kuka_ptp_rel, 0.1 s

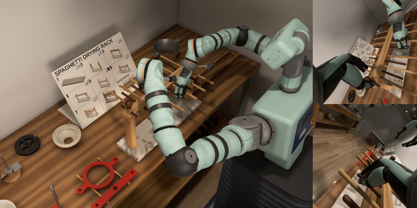R joints 94 27 -60 94 117 -71 12, 409 142 245, -6 10 -99, -4 99 10, 7, tips 12 33 104, 18 53 106, 3 51 107. L joints 79 104 -39 109 140 -89 31, 440 332 386, 0 0 -100, -87 50 0, 35, tips 12 -16 105, 18 -63 105, 4 -63 105. Torso joints 223. Base. Camera -174 992 1250, 45 -53 -72, -76 -65 1

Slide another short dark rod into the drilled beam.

R: GRIP(8.3)
R: SET_thumb({thumb_x -0.4, thumb_y -1.1, thumb_z 0.3})
R: SET_index({index_x 0.0, index_y 1.6, index_z 0.1})
R: SET_middle({middle_x -0.1, middle_y 1.7, middle_z 0.1})
L: GRIP(34.4)
